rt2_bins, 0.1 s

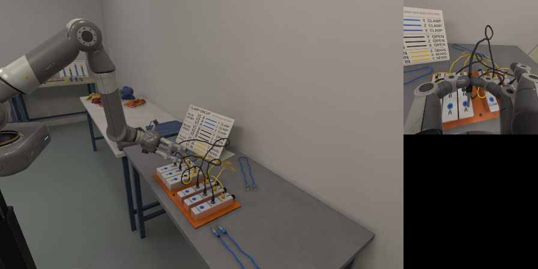R 673 192 1096, 90 11 -42, 16 -98 9, 0, tips 0 -14 158, 30 95 176, 0 8 161, -30 94 176. Base. Camera 565 -812 1619, 21 89 -41, 98 -22 3

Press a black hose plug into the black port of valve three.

0 128 129 114 133 118 133 255 128 128 128 128 128 128 128 128 128 128 128 128 128 128 128
